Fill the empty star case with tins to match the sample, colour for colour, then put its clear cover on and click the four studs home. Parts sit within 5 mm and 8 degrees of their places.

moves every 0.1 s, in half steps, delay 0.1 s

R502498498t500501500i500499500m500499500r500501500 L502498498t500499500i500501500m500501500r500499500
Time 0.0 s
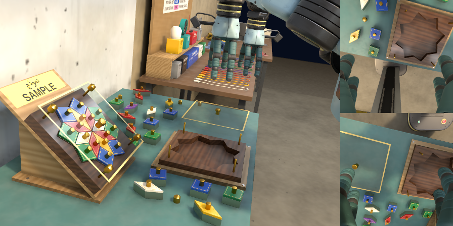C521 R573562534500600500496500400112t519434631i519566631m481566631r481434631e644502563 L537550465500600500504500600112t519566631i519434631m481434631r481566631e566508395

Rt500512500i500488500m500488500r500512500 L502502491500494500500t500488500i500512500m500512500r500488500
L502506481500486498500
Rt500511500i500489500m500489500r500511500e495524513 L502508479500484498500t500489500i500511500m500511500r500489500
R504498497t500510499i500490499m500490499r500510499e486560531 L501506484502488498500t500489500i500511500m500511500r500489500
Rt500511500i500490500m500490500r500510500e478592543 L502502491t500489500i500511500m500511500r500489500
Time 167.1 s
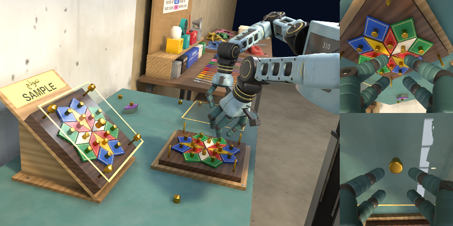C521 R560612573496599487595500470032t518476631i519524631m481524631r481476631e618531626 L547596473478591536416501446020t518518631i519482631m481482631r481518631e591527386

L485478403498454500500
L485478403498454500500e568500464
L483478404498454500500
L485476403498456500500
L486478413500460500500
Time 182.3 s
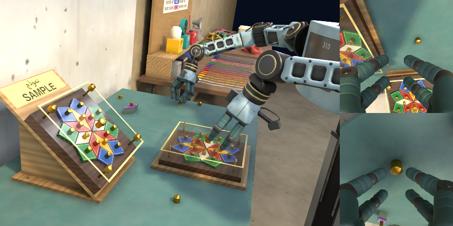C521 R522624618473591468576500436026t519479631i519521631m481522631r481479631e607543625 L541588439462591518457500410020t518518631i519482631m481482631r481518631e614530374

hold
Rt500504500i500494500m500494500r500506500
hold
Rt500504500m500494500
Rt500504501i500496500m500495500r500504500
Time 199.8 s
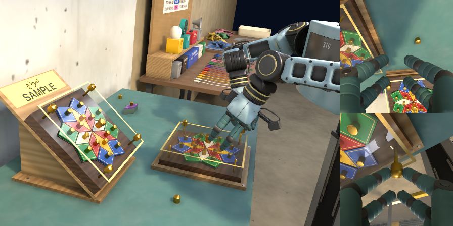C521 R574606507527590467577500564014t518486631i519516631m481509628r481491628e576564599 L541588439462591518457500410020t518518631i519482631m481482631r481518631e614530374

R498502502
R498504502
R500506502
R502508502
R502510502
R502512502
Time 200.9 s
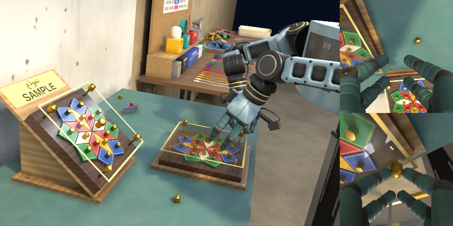C521 R574609507527590467577500564014t518486631i519516631m481509628r481491628e577566599 L541588439462591518457500410020t518518631i519482631m481482631r481518631e614530374

hold
Rt500512495i500481491m500489495r500511495
Rt500522489i500466480m500475484r500525484
Rt500529481i500457467m500467473r500533473
Rt500529482i500458468m500469474
R502502502t500530482i500457467m500468474r500532474
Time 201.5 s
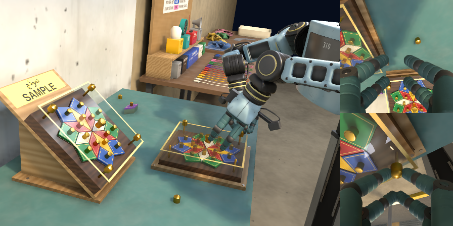C521 R574609507527590467577500564011t518487630i519514630m481505627r481495627e577566599 L541588439462591518457500410020t518518631i519482631m481482631r481518631e614530374

R502508502t500527485i500459470m500471478r500529478
R502514502t500521489i500465478m500477485r500523485
R502518502t500516493i500472485m500485491r500515491
R502518502t500518493i500470484m500482490r500518490
Rt500521490i500466480m500478486r500522486
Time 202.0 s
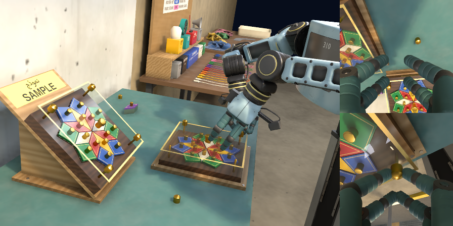C521 R574610507527591467577500564011t518487630i519514630m481505627r481495627e577566599 L541588439462591518457500410020t518518631i519482631m481482631r481518631e614530374

R502512502t501525487i500463477m500474482r500526482
R502504502t501527484i500460472m500471478r500529478
R502500502t501530482i500457468m500468474r500532474
R502496502
R502496502
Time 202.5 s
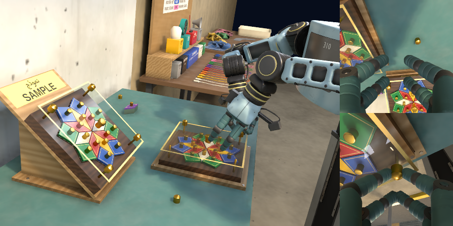C521 R574610507527591467577500564010t518488629i519514630m481505627r481495627e577566599 L541588439462591518457500410020t518518631i519482631m481482631r481518631e614530374

R502496502500500500500t500529482
hold
Rt500525486i500463475m500474481r500526481
Rt500524487i500464476m500475482r500525482
Rt500527485i500460472m500471478r500529478
Rt500522488i500466479m500476483r500524483 L500500500t500503500i500497500m500497500r500503500
Rt500508497i500487495m500491495r500509495 L485510497500506500500
R502492502t500499500i500501500m500501500r500499500 L466524493500514500500r500502500
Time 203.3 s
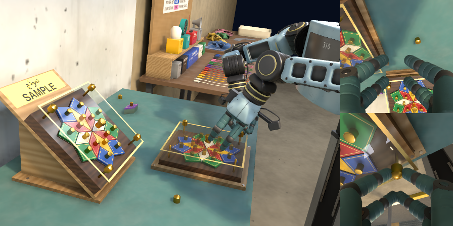C521 R574610507527591467577500564011t519487630i519514630m481505627r481495627e577566599 L540588439462591518457500410022t518519631i519481631m481481631r481519631e614530374

R498470502500504500500t500497500i500503500m500503500r500497500 L442540487500522500500
R491448506500510500500i500503500m500503500r500497500 L425554482500530502500
R476436515500522500500 L416560480500534502500
R462438522500534500500t500498501i500501500m500506502r500494502 L412566479500534502500
R451454528500544500500t500498501i500501500m500508503r500492503 L421568481498530502500
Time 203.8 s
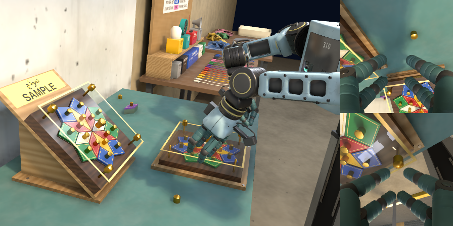C521 R572603508525591466580500560017t519484630i519518631m481508627r481492627e576563600 L529596436466591524443501418026t518521631i519479631m481479631r481521631e607530377

R447468529500548500500t500498501m500508503r500491503 L434572485498526502500
R447480531500548500500t500498500m500506502 L455574489498518502500e451522528
R447486531500548500500t500498500m500504501r500496501e518474529 L472574491500512502500e462522522
R447488531500548500500m500503501e517476525 L487568496
R445488531500548500500r500498501 L495556497
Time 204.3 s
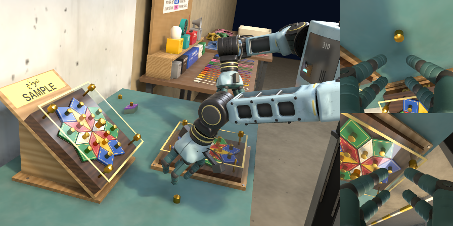C521 R560596514512591459596500527021t519481631i519518631m481517630r481482630e580558607 L515613433471591530429501429026t518521631i519479631m481479631r481521631e595534383

R445488531500550500500 L502536500
R445488531500550500500
R447488531500550500500
R447488531500548502500
R446488533500548502500 L502500500
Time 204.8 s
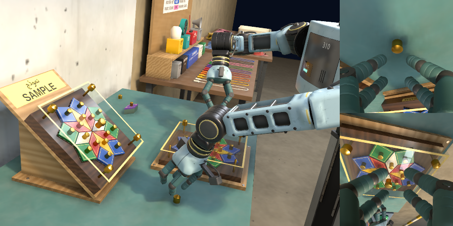C521 R548594521497591458600499492021t519481631i519518631m481519631r481481631e583554611 L515619433471591530429501430026t518521631i519479631m481479631r481521631e593537384

R446488533500548502500
R446488533500550500500
R446488533500550500500
R446488533500548502500
R446488533500548502500
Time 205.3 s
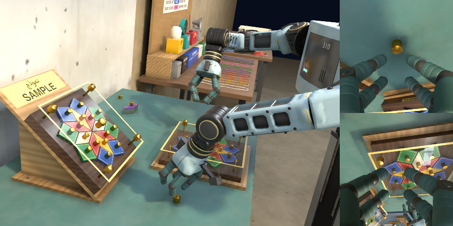C521 R535591528483591462591499458021t519481631i519518631m481519631r481481631e585552613 L515619433471591530429500430026t518521631i519479631m481479631r481521631e593537384

R448488533500548502500
R448488533500550500500
R448488535500550500500
R448488535500548500500
R455490530500540502500
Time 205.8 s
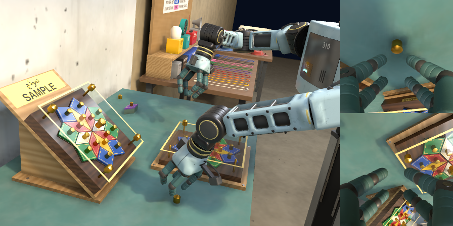C521 R524589535471591470571499429021t519481631i519518631m481519631r481481631e584552613 L515619433471591530429500430026t518521631i519479631m481479631r481521631e593537384

R466492523500532502500
R480494514500520502500
hold
hold
hold
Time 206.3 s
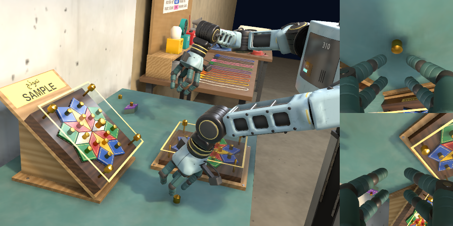C521 R517588539465591476557500418021t519481631i519518631m481519631r481481631e583552612 L515619433471591530429500430026t518521631i519479631m481479631r481521631e593537384

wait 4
R504498499
hold
hold
hold
L502510502
L502522502
L502532502
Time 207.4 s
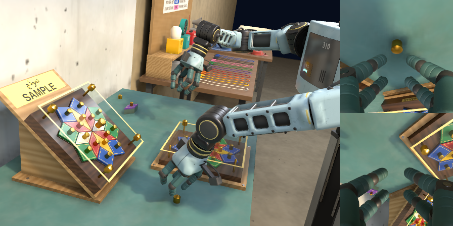C521 R518588539465590476557500418021t519481631i519518631m481519631r481481631e583552612 L515619433471591530429500430026t518521631i519479631m481479631r481521631e593537384

L502532500
L502522500
hold
hold
Lt500495500i500505500m500504500r500495500
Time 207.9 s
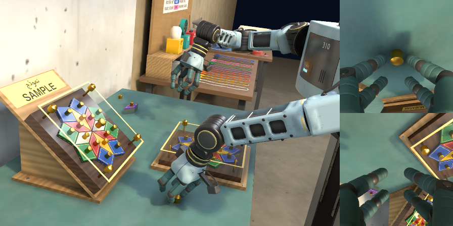C521 R518588538465590476557500418021t519481631i519518631m481519631r481481631e583552612 L515625433471591530429501430026t518521631i519479631m481479631r481521631e592539385

hold
Lt500495500i500505500m500504500r500495500
Lt500496500i500505500m500504500r500496500
Lt500498499i500503499m500502499r500497499
Lt500496498i500507497m500506498r500493497
